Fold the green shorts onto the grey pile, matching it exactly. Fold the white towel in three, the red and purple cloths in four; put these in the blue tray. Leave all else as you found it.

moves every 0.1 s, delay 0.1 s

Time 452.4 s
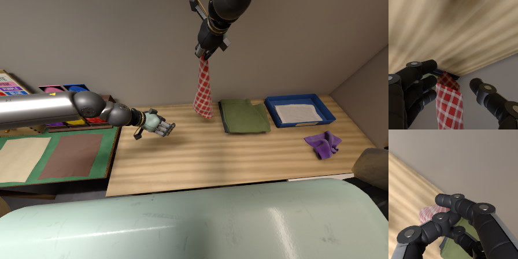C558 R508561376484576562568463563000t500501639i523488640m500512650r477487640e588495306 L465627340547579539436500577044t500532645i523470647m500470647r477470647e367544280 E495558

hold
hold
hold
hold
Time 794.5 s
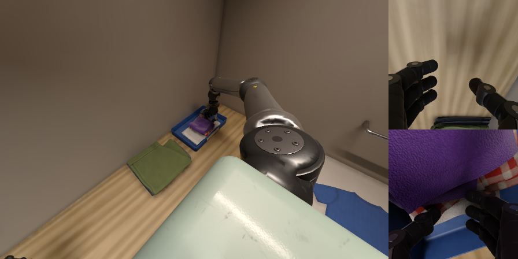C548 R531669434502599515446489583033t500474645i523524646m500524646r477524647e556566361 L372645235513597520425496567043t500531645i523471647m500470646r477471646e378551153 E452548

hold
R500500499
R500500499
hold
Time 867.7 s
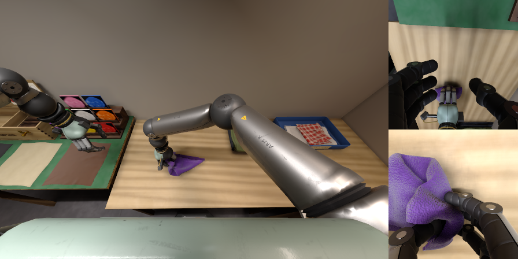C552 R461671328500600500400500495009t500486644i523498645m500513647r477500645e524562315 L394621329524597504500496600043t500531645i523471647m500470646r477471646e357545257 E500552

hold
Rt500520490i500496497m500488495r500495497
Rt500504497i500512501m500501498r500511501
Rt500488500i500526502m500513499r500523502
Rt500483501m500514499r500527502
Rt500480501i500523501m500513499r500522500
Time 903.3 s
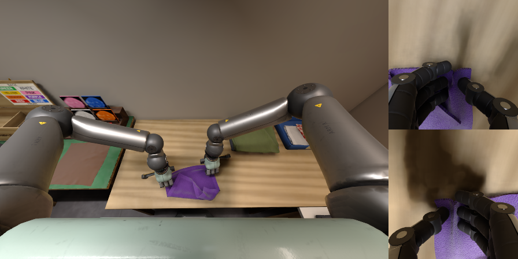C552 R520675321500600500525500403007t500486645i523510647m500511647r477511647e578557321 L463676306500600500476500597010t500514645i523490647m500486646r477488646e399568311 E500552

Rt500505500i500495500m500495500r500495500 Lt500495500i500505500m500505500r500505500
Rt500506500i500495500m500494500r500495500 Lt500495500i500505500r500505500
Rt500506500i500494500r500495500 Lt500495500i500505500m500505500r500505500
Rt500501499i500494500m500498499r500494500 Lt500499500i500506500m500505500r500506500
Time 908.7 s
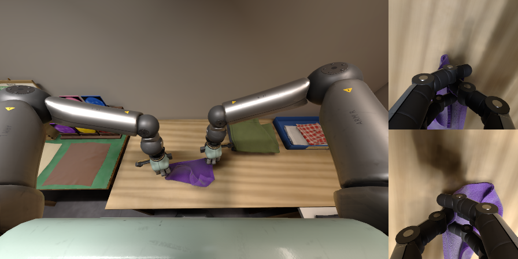C552 R520652326500600500523500403001t500493645i523490640m500511648r477498644e582543320 L462652313500600500478500598000t500504643i523513640m500488648r477500645e397550312 E500552

R502479508501502500500 L499479511500501500500
R501479508500502500500 L499479512500502500500
R501479508 L499479512
R501478509500502499500 L499479512500502500500r500510495e500482498
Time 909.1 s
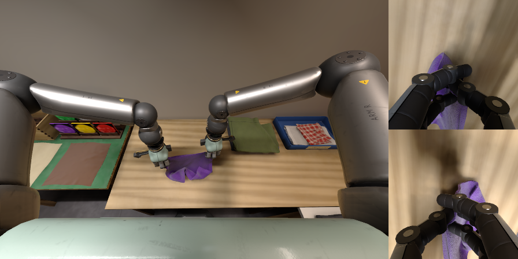C552 R519644330500600500520500402001t500493645i523490640m500511648r477498644e583536319 L462643318500600500480500598000t500503643i523513640m500488648r477501644e396543311 E500552

R501479509500502499500 L500479512e502475498
R500480509501502500500 L499480512501501501500e504476499
R501481510502502500500 L499481514501502501500
R501482511502502500500 L500482515502502500500
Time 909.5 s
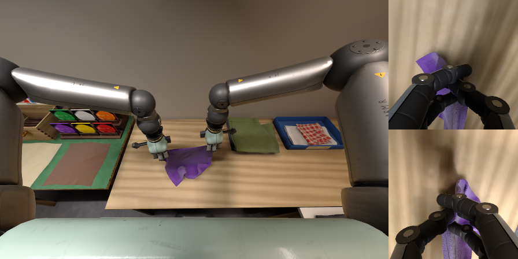C552 R519635334500600501517501402001t500493645i523490640m500511648r477498644e583531318 L462635324500600501483499599000t500503643i523513640m500488648r477501644e397534310 E500552

R501483512502502500500 L499483515502502500500
R500483512502502500500 L498484515502502501500e502485498
R500483511502503500500 L499483515502502500500e505479497
R501483510502503500500 L499482515502502500500e506481497
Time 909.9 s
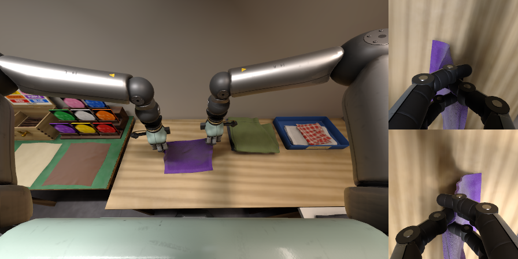C552 R519628339500600504514504401001t500493645i523490640m500511648r477498644e584527317 L461628331500600504486496599000t500503643i523513640m500488648r477501644e398527309 E500552

R501483511502502500500 L499482515502502500500e504486497
R500483512502502500500 L499483515502501500500
R500483512502502500500 L499483516502501500500
R500483511502502500500 L499483515502502501500
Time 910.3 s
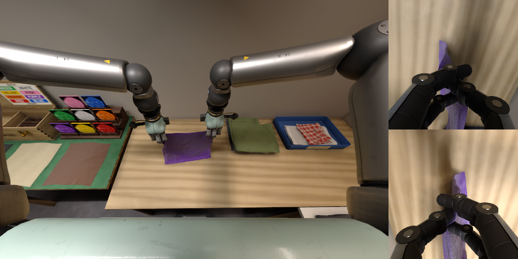C552 R519621345500600507511507401001t500493645i523490640m500511648r477498644e583523316 L461621338500600506489494599000t500503643i523513640m500488648r477501644e398522307 E500552

R500483511503502500500 L499483515503502501500
R501483511503502500500 L499483515503502500500
R501483511502502500500 L499483515502502500500
R500486513501502500500 L499487516
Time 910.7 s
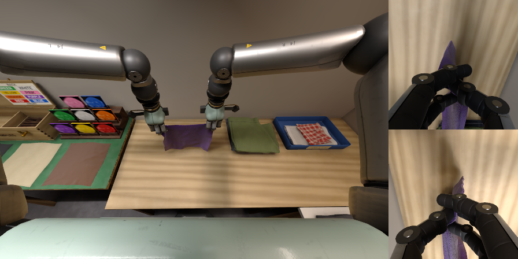C552 R519614350500599510508510401001t500493645i523490640m500512648r477498644e583519315 L461614345500600510492490599000t500503643i523513640m500488648r477501644e399518306 E500552

R500491517501502500500 L500492520501501500500
R500496519 L500495522502501500500
R501497519501501500500e491498502 L500496522501501501500
R501496519502501500500 L499496522501501501500
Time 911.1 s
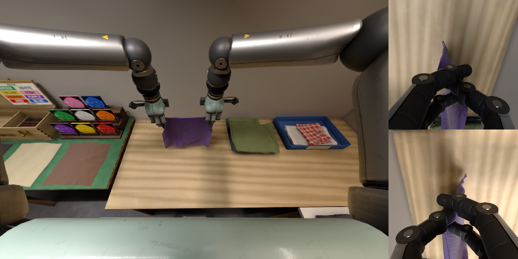C552 R519611358500599511506511401001t500493645i523490640m500512648r477498644e580518315 L460611355500599511494489599000t500503643i523513640m500488648r477502644e402517308 E500552

R501496519502501500500 L500496521501502500500
R500497519501502500500 L499496521
R500496519 L499497522501501500500
R501496519501501500500 L499497522
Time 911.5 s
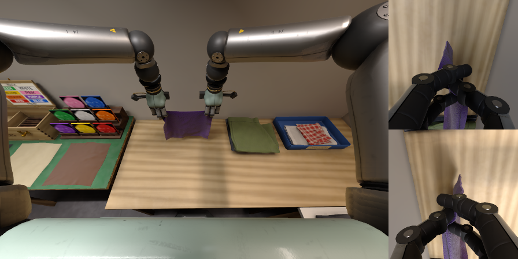C552 R518610367500599512504512401001t500493645i523490640m500512648r477498644e576518316 L460610365500599512496488599000t500503643i523513640m500488648r477502644e406518310 E500552

R501497520501502500500 L500497522501501500500e515499506
R501497519501502500500 L500496522502501500500
R501496519 L499496522502501501500
R500496519502501501500 L500496521501501501500
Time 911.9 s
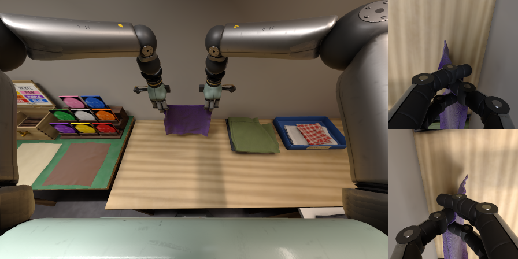C552 R518608376500599513502513401001t500493645i523490640m500512648r477498644e571519317 L460608375500599513498487599000t500503643i523513640m500488648r477502644e412517312 E500552

R501496519 L500496522501501500500
R501497514501501500500 L500498516501501500500
L499499506
hold
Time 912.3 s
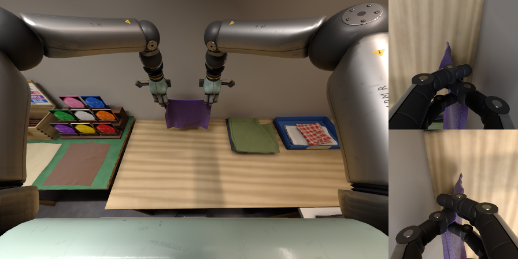C552 R518607382500599514501514401001t500493645i523490640m500512648r477498644e567520317 L460607381500599514499486599000t500503643i523513640m500488648r477502644e416518313 E500552

hold
hold
hold
hold
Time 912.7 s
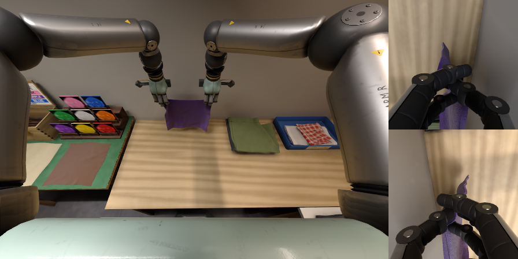C552 R518607382500599514501514401001t500493645i523490640m500512648r477498644e567520318 L460607381500599514499486599000t500503643i523513640m500488648r477502644e416518314 E500552

R501500499
hold
hold
hold
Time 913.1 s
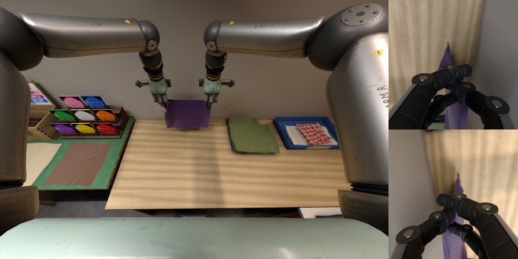C552 R518607382500599514501514401001t500493645i523490640m500512648r477498644e567520318 L460607381500599514499486599000t500503643i523513640m500488648r477502644e416518314 E500552

hold
hold
hold
hold
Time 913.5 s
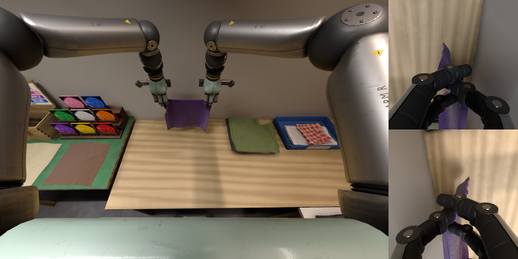C552 R518607382500599514501514401001t500493645i523490640m500512648r477498644e567520318 L460607381500599514499486599000t500503643i523513640m500488648r477502644e416518314 E500552

hold
hold
hold
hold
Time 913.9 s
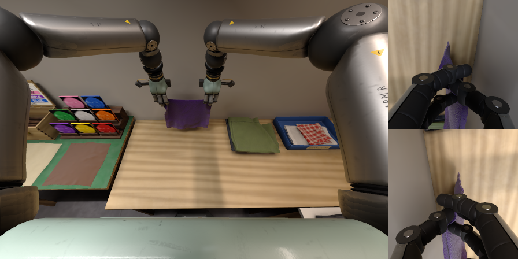C552 R518607382500599514501514401001t500493645i523490640m500512648r477498644e567520318 L460607381500599514499486599000t500503643i523513640m500488648r477502644e416518314 E500552

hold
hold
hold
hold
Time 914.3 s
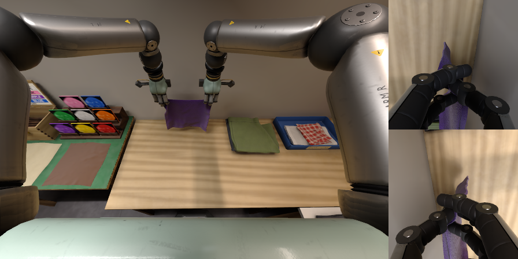C552 R518607382500599514501514401001t500493645i523490640m500512648r477498644e567520318 L460607381500599514499486599000t500503643i523513640m500488648r477502644e416518314 E500552

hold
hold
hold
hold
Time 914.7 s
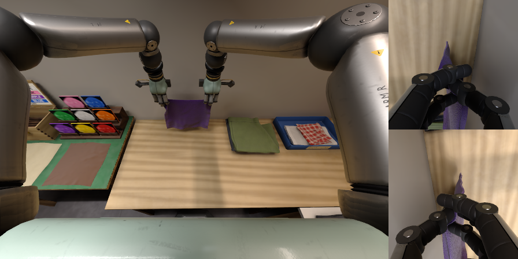C552 R518607382500599514501514401001t500493645i523490640m500512648r477498644e567520318 L460607381500599514499486599000t500503643i523513640m500488648r477502644e416518314 E500552

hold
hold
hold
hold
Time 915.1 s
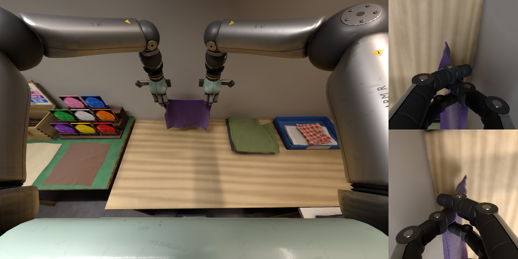C552 R518607382500599514501514401001t500493645i523490640m500512648r477498644e567520318 L460607381500599514499486599000t500503643i523513640m500488648r477502644e416518314 E500552

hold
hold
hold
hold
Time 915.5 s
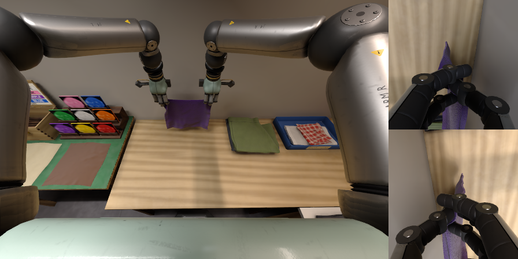C552 R518607382500599514501514401001t500493645i523490640m500512648r477498644e567520318 L460607381500599514499486599000t500503643i523513640m500488648r477502644e416518314 E500552

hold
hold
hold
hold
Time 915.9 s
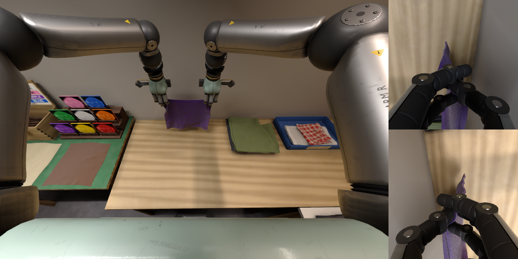C552 R518607382500599514501514401001t500493645i523490640m500512648r477498644e567520318 L460607381500599514499486599000t500503643i523513640m500488648r477502644e416518314 E500552

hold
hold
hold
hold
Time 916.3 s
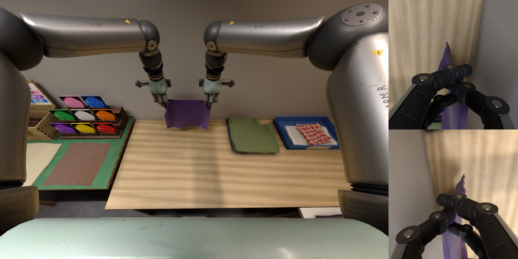C552 R518607382500599514501514401001t500493645i523490640m500512648r477498644e567520318 L460607381500599514499486599000t500503643i523513640m500488648r477502644e416518314 E500552

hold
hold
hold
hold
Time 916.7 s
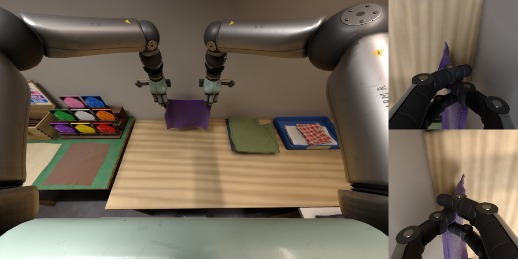C552 R518607382500599514501514401001t500493645i523490640m500512648r477498644e567520318 L460607381500599514499486599000t500503643i523513640m500488648r477502644e416518314 E500552

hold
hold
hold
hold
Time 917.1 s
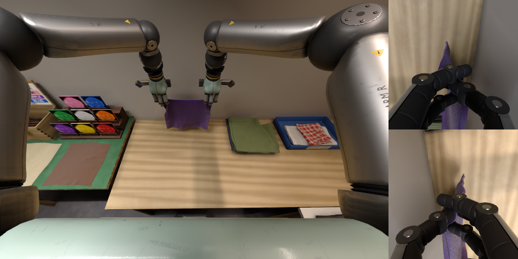C552 R518607382500599514501514401001t500493645i523490640m500512648r477498644e567520318 L460607381500599514499486599000t500503643i523513640m500488648r477502644e416518314 E500552

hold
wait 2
R501506499 L500506499
R501513499 L501512500
R500516500 L501515500
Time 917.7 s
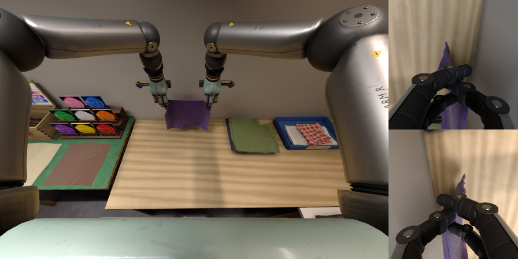C552 R518610382500599514501514401001t500493645i523490640m500512648r477498644e567521318 L460610382500599514499486599000t500503643i523513640m500488648r477502644e416519314 E500552

R500515501 L500516500
R500515500 L500516500
R500515499500501500500 L500514500
R500515499 L500514500
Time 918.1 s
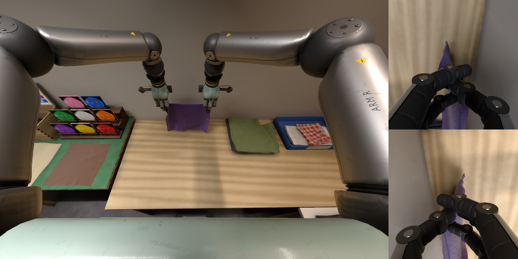C552 R518617383500599514501514401001t500493645i523490640m500512648r477498644e566525319 L460617382500599514499486599000t500503643i523513640m500488648r477502644e417523316 E500552

R500515499 L501514498
R501510493 L501510492
R501505486499500500500 L500505486500500499500
R501503483 L500503483499500499500
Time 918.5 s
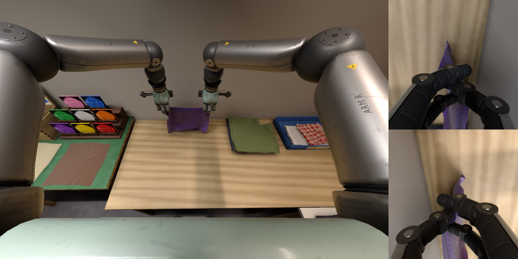C552 R518622380500599513500513401001t500493645i523490640m500512648r477497644e568528320 L460622380500599514499486599000t500503643i523513640m500488648r477502644e415525315 E500552

R500504482499500500500 L500503483
R500504483e504499499 L500504483499500500500
R501504483499500500500 L500504483
R501504483499500500500 L500504483499500500500e497499499
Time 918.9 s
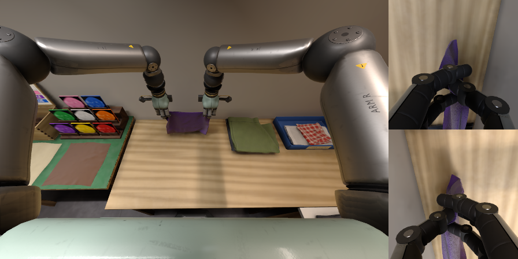C552 R518624373500599512501512401001t500493645i523490640m500512648r477497644e571527319 L460623373500599512500488599000t500503643i523513640m500488648r477502644e411526315 E500552

R501504483499500500500 L500503484498500500500
R501505483498500500500 L500505483
R500507483 L500507482
R500507483499501500500 L500507483498500500500
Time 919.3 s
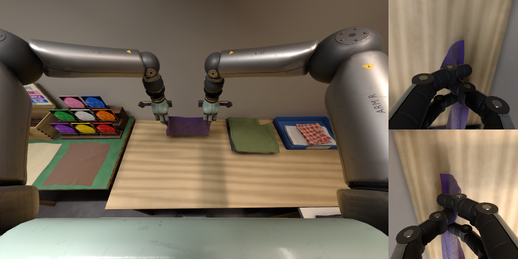C552 R518627367500599510501510401001t500493645i523490640m500512648r477497644e574528319 L460626366500599511500489599000t500503643i523513640m500488648r477502644e408526314 E500552

R500507483498501500500 L500507483
R501507483498500500500 L500507483
R501508483 L500507483499500500500
R501507483499500500500 L500507483498500500500
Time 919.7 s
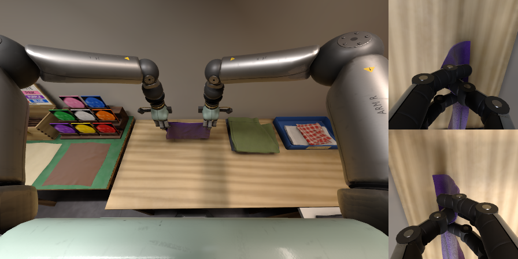C552 R518630360500600508500508400001t500493645i523490640m500512648r477497643e576530319 L460630359500600508500492600000t500503643i523513640m500488648r477502644e406528313 E500552

R501507483498500500500 L500507483
R501507483 L500508483498500500500
R500508483499500500500 L500508483
R500508484499500500500 L500508484
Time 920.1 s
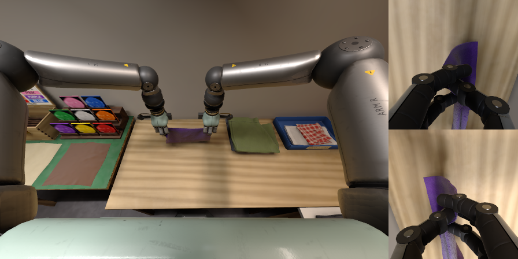C552 R518634353500600506501506400001t500493645i523490640m500512648r477497643e578532319 L460634352501600506500494600000t500503643i523513640m500488648r477502644e403530313 E500552

R501509485 L500508485499499500500
R501509486499500500500 L500509486
R501509486498500500500 L500509486499500501500
R501509486 L500509486
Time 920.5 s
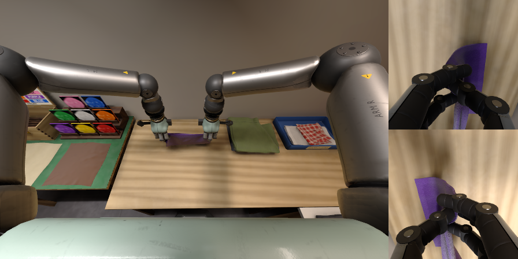C552 R518638347500600504501504400001t500493645i523490640m500512648r477497643e579534320 L460638347500600505499495600000t500503643i523513640m500488648r477502644e402532313 E500552

R501509486 L500509486499500500500
R500509486499500500500 L500509486498500500500e500504501
R500509486 L500509486e501503501
R501509485499500500500 L501508486499500500500
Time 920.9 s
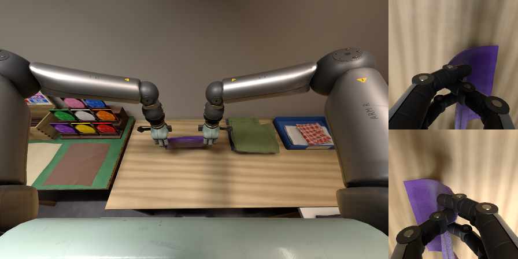C552 R518642341500600503501503400001t500494645i523490640m500512648r477497643e580537320 L460642341500600503500497600000t500503643i523513640m500488648r477502644e402534313 E500552

R501509486e499505501 L500509486
R500509486499500500500e499504501 L500509486499500500500
R500509486e499506501 L500509486499500500500
R501509486499501500500e499507501 L500509486
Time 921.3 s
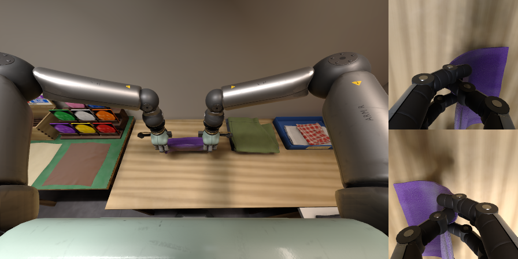C552 R518646336500600501501501400001t500494644i523490640m500512648r477497643e580539320 L460646335500600501500499600000t500503643i523513640m500488648r477502644e401536313 E500552

R501509486499501500500 L500508486499500500500
R501510485 L500509485
R500509484 L500509484
R500508483 L500509484
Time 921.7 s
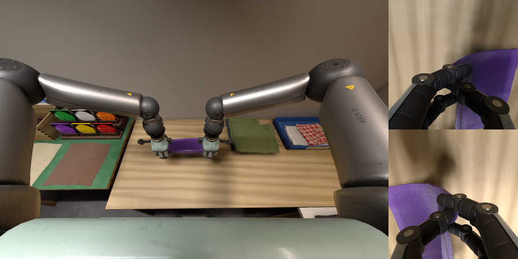C552 R518651330500600500500500400001t500494644i523490640m500512648r477497643e580542320 L460651329500600500500500600000t500503643i523513640m500488648r477502644e400539313 E500552

R501509483 L500509483
R501509484 L500508484
R501509484 L500508484
R500509484 L500509484
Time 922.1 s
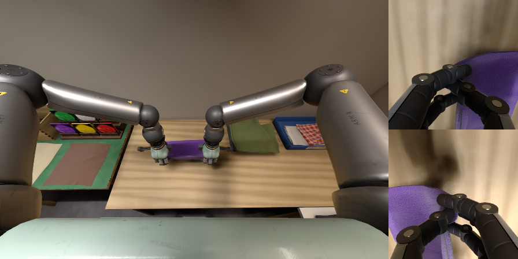C552 R518655323500600500500500400001t500494644i523490640m500512648r477497643e581546321 L460655323500600500500500600000t500503643i523513640m500488648r477502644e400543313 E500552

R500508484 L500509484
R501508483 L500509484
R501509484 L501508484
R501509484 L501509483
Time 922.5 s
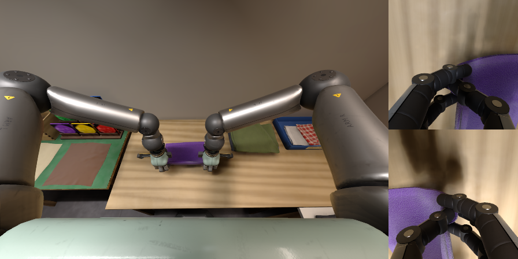C552 R518659316500600500500500400001t500494644i523490640m500512648r477497643e580549321 L461659316500600500500500600000t500503643i523513640m500488648r477502644e400546313 E500552

R501508485 L500508485
R501505490 L500504491
L500501496
hold
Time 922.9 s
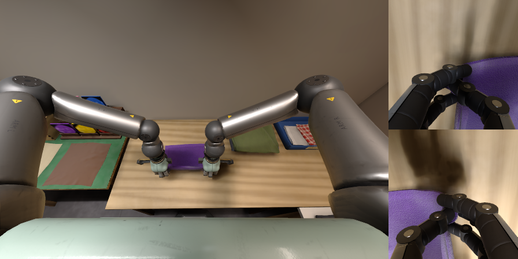C552 R518662312500600500500500400001t500494644i523490640m500512648r477497643e580552321 L461662312500600500500500600000t500503643i523513640m500488648r477502644e400548314 E500552

hold
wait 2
R500498505500499500500 L499498504
R500496510 L499496509500499500500
R500495512 L499495511e501493500
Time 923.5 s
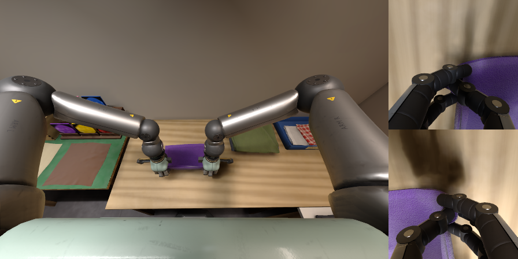C552 R518661315500600500501500400001t500494644i523490640m500512648r477497643e580551321 L460661314500600500499500600000t500503643i523513640m500488648r477502644e400548313 E500552

R500495512e500494501 L499495510500499500500
R500495512500499500500e499493501 L500495511
R500495512500499501500e499492500 L500495511
R500496511499499501500e501498499 L499496510500499500500
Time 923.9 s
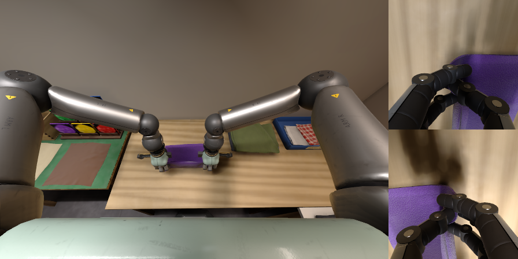C552 R517660320500600500502500400001t500494644i523490640m500512648r477497643e580549321 L460660319500600500498500600000t500503643i523513640m500488648r477502644e400545314 E500552

R500495512e501497500 L499496511
R500496512499499500500e498498500 L499496511499499500500
R499497512498499500500 L499496510498499500500
R500499510497500500500 L499498509497499500500
